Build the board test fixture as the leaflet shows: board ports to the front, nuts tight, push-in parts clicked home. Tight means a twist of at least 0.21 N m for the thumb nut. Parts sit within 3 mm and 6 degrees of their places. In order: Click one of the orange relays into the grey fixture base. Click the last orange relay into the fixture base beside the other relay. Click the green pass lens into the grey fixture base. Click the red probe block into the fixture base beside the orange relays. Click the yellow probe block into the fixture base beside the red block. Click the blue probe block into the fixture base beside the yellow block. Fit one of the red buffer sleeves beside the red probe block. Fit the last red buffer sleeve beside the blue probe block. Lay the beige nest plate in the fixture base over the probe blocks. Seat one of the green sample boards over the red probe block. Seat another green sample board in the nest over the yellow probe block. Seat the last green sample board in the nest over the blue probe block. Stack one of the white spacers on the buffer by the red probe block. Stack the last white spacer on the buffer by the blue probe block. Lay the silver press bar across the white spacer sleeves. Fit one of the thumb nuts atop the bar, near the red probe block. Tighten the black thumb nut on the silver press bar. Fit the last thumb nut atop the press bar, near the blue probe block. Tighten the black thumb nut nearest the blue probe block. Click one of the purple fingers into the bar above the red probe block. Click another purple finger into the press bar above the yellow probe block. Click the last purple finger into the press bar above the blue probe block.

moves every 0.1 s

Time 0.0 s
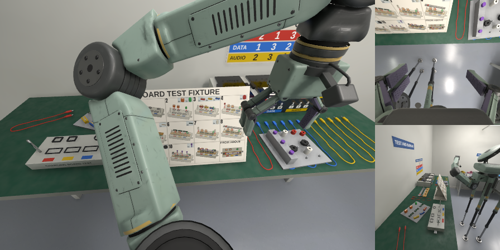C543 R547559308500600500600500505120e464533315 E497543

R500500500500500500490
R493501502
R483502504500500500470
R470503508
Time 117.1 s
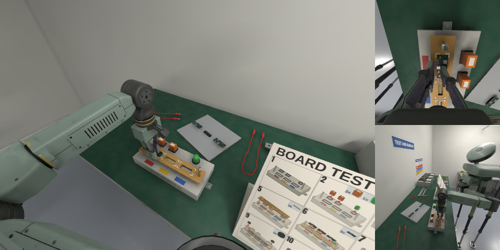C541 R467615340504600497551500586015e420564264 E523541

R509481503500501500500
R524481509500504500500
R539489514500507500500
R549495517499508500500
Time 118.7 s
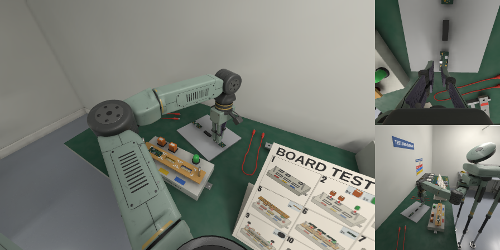C541 R534617363502600495579501561016e457561317 E523541

hold
hold
hold
R500500500
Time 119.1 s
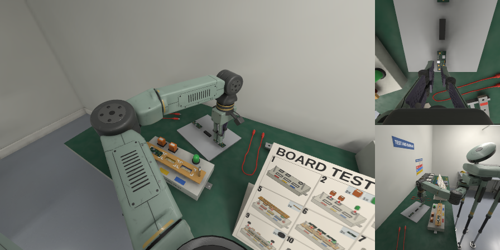C541 R535618363503600496579500561016e457561317 E523541

hold
hold
R501510501
R501519501
R501523501
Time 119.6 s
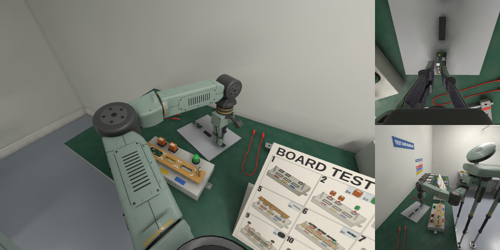C541 R535623363503600496579500561015e457563318 E523541

R501518501
R501511500
hold
hold
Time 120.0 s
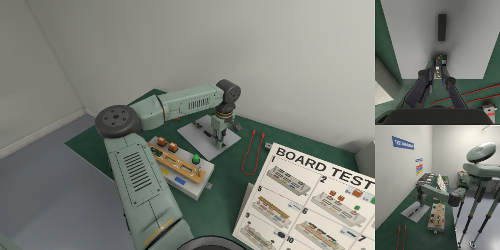C541 R536626364503600496579500561015e457566319 E523541

R500502500500500499485
hold
hold
hold
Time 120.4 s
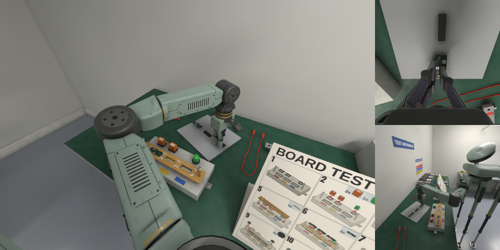C541 R536626364504600496579499561007e457566318 E523541

hold
hold
hold
hold
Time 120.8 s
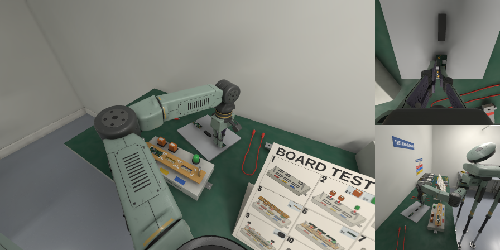C541 R536626364504600496579499561006e457566318 E523541

hold
hold
R497491498
R492480495500499500500
R481472489500496500500
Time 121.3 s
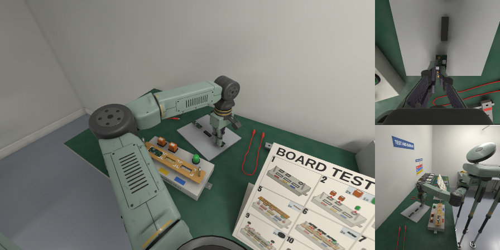C541 R533621362504600497578499562006e455564317 E523541

R471472483500494500500
R465474479500492500500
R462476477499492500500
R459480474499491500500
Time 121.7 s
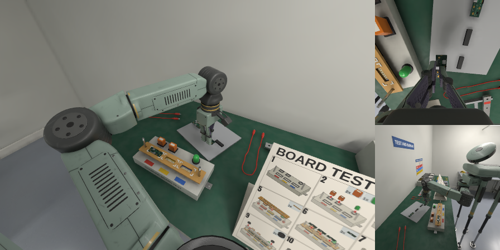C541 R518610353504600498571499571006e443558305 E523541

R458486474499491500500
R457492474499491500500e471495458
R456497473499492500500
R455500473499492501500
